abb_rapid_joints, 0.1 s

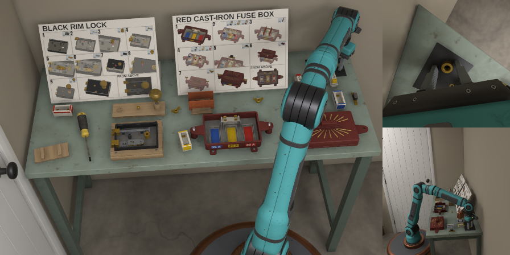R joints 7 16 90 0 74 -163, 806 -87 15, 0 0 -100, -40 -92 0, 43. Camera -770 -70 1521, 58 22 -78, 31 -95 -4
MoveAbsJ [6.6,15.9,90.0,0.0,73.7,-163.0], vmax, fine, tool0;
g_MoveTo 42.6;

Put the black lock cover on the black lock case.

MoveAbsJ [6.7,15.9,90.1,0.0,73.7,-163.0], vmax, fine, tool0;
g_MoveTo 0.5;
